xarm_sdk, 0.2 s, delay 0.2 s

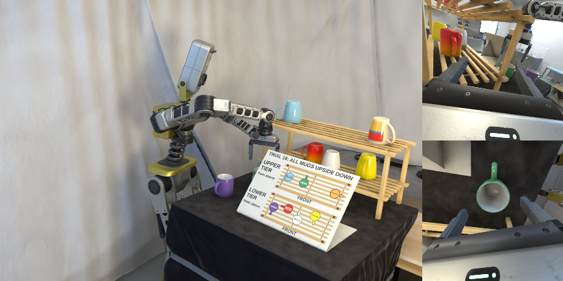R 515 -55 154, 0 0 -100, -99 -14 0, 110. L 415 218 164, 70 -71 11, -72 -70 5, 100. Base. Camera 1241 -1745 784, -49 82 -29, 85 52 3
right.set_servo_cartesian([514.5, -54.6, 153.6, -179.8, 0.1, -81.8])
right.set_gripper_position(850)
left.set_servo_cartesian([415.3, 217.8, 164.2, 23.2, -82.9, 111.1])
left.set_gripper_position(772)
base.move(0.0, 0.0, 0.0)

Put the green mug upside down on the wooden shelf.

right.set_servo_cartesian([513.4, -54.6, 108.3, -179.8, 0.1, -81.3])
left.set_servo_cartesian([415.3, 217.8, 164.1, 23.3, -83.0, 111.0])
